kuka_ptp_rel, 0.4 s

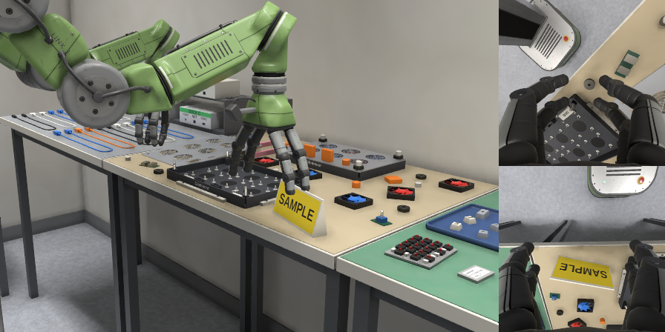R joints 17 -38 63 89 62 -150 -45, 361 -285 113, 0 0 -100, 0 100 0, 126, tips 18 -74 147, 18 74 147, -18 74 147, -18 -74 147. L joints 3 -18 59 66 109 165 -36, 419 201 88, -20 -7 -98, 74 64 -20, 41, tips 18 31 146, 18 -26 146, -18 -26 146, -18 26 146. Torso joints 758. Base. Camera -286 -959 382, 64 72 -26, 75 -66 1

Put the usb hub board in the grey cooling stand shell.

L: PTP_REL {A1 4.98, A2 5.08, A3 -0.82, A4 -7.06, A5 -0.42, A6 -0.01, A7 27.05}
L: GRIP(43.7)
L: SET_thumb({thumb_x 0.0, thumb_y 3.3, thumb_z 1.4})
L: SET_index({index_x 0.0, index_y -5.7, index_z 0.9})
L: SET_middle({middle_x 0.0, middle_y -5.7, middle_z 0.9})
L: SET_ring({ring_x 0.0, ring_y 5.7, ring_z 0.9})
